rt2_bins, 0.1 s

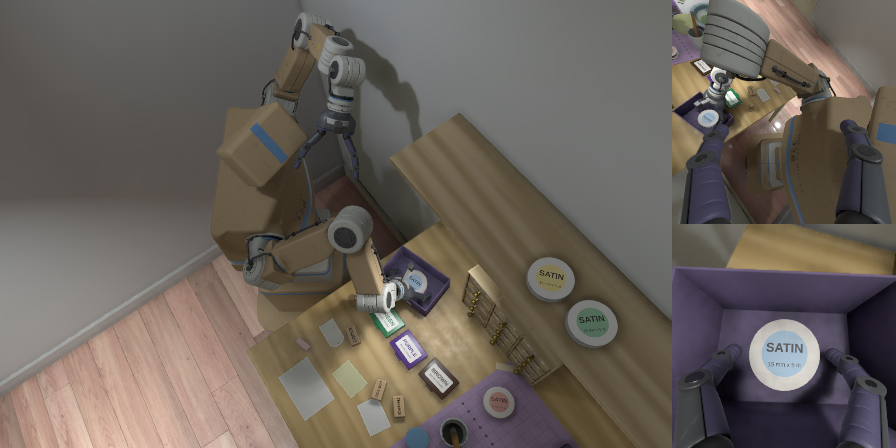R 430 -239 22, 34 41 -85, 77 -64 0, 99, tips 0 -58 146, 0 58 146. L 236 -86 464, -30 -64 -71, -94 6 34, 126, tips 0 75 146, 0 -74 147. Camera 446 -732 1518, -16 42 -89, 99 3 -16

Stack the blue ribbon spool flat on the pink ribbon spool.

0 128 128 128 128 128 128 69 128 128 128 128 127 127 128 128 128 128 128 128 0 128 128 128 128 128 128
